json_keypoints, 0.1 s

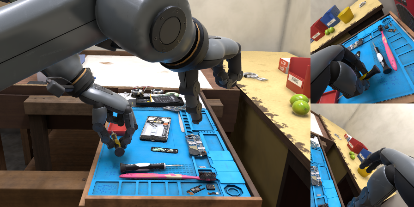R 718 -380 201, 40 18 -90, 81 39 44, 77, tips 17 0 124, 28 92 125, 6 94 124, -13 41 66. L 607 -201 45, 5 -5 -100, -99 16 -6, 10, tips 17 -36 122, 25 -62 124, 6 -62 124, -14 -42 56. Camera 451 -746 353, 39 85 -36, 91 -40 3
{"right": {"points": [669.7, -402.1, 308.4, 678.3, -399.0, 179.4, 756.8, -361.7, 221.7], "thumb": [16.6, -0.5, 124.1], "index": [27.7, 91.6, 125.1], "middle": [5.6, 93.6, 124.4], "ring": [-13.1, 40.6, 66.3]}, "left": {"points": [601.4, -194.8, 164.9, 592.8, -198.4, 44.4, 622.0, -203.0, 46.1], "thumb": [17.4, -35.9, 122.2], "index": [24.9, -62.0, 124.0], "middle": [5.6, -62.0, 123.6], "ring": [-13.5, -42.5, 56.1]}}

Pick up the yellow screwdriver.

{"right": {"points": [669.6, -401.9, 308.5, 685.5, -395.3, 183.4, 749.3, -365.1, 217.8], "thumb": [16.6, 9.3, 123.1], "index": [26.7, 81.0, 124.0], "middle": [5.6, 81.6, 124.4], "ring": [-13.4, 40.6, 66.4]}, "left": {"points": [595.3, -178.2, 184.7, 598.5, -195.8, 65.6, 618.3, -197.2, 68.1], "thumb": [18.5, -45.7, 119.2], "index": [24.5, -56.1, 122.3], "middle": [5.6, -56.9, 121.5], "ring": [-13.3, -41.8, 56.8]}}
